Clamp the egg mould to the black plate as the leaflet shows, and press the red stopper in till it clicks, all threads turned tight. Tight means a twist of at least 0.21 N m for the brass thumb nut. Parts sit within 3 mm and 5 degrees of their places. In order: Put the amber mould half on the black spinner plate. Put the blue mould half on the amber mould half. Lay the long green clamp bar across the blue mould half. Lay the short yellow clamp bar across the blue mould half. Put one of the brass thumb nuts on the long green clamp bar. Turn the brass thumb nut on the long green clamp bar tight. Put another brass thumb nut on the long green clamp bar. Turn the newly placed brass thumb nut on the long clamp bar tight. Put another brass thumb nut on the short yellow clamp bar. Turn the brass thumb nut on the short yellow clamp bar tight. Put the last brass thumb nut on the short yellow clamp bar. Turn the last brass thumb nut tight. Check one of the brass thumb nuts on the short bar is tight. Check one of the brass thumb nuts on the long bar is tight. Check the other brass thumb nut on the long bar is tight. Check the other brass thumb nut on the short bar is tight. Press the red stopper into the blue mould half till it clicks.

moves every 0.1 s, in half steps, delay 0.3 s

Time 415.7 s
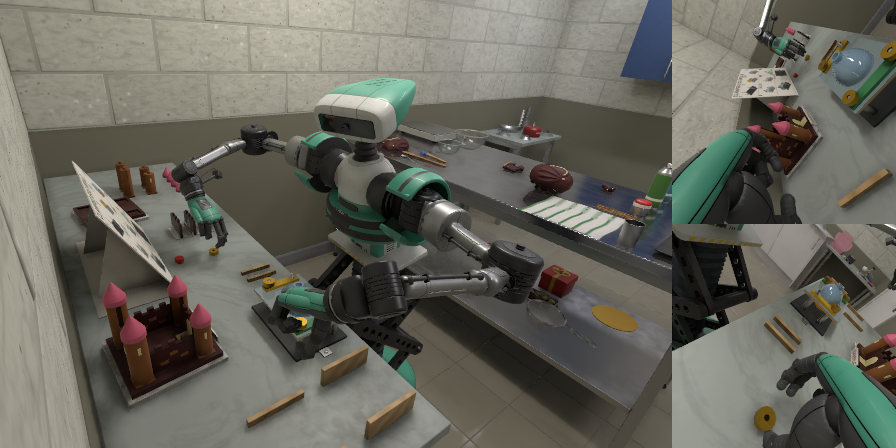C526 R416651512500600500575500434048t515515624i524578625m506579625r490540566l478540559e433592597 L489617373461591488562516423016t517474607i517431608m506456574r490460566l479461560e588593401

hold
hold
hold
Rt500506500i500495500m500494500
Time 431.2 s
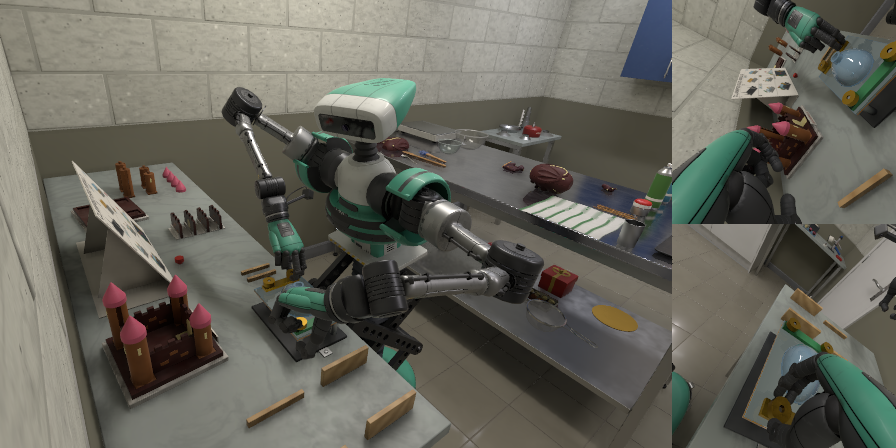C526 R482639460501600500546500411023t516528623i524566624m506567625r490542556l478542551e434556547 L489617373461591488562516423016t517474607i517431608m506456574r490460566l479461560e588594401

R490498500499518502500
R490500500t499514497i499493499m500492498r500501500
hold
hold
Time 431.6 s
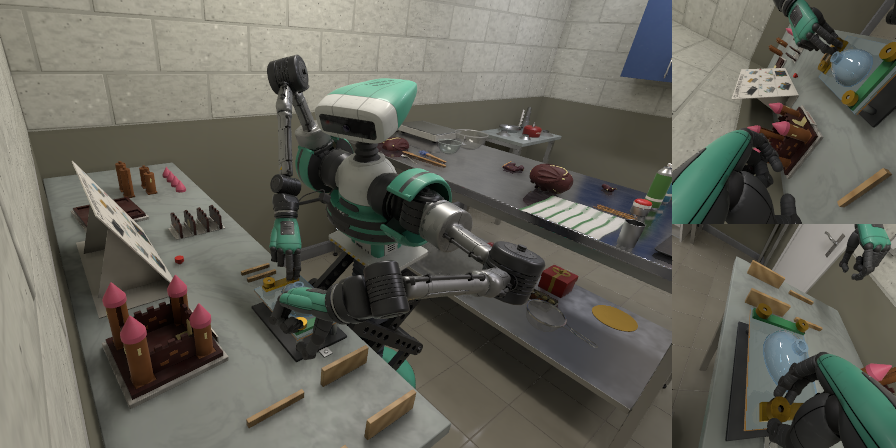C526 R482639460500600500514500401023t516528623i524566625m506567625r490542556l478542551e468530540 L490617372461591488561517423016t517474607i517431608m506456574r490460566l479461560e587594401

hold
R493500500500498503500t498511497i498494498m499494498
R494500501500494503500t499504499i499498499m500498499
R496502502502488501500t500500499i500501500m500501500e444520511
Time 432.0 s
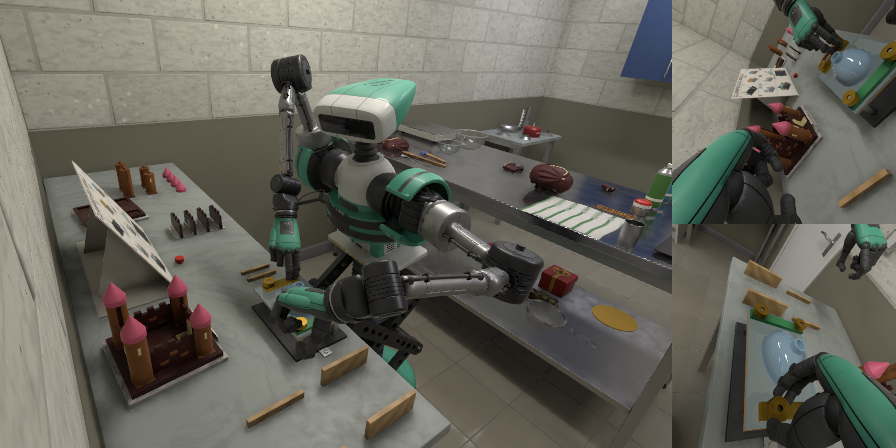C526 R482639460501600500513499401022t517529624i525566625m507566625r490543556l478542551e471529539 L489617373461591488562516423016t517474607i517431608m506456574r490460566l479461560e587594401

R497502500502480501500t500499500i500501500m500501500
R500502500502468501500t500498500i500502500m500502500e357580531
R500502500502456501500t500498500i500503500m500503500
R497500500500452500500t500495500i500505500m500505500r500499501l500500501
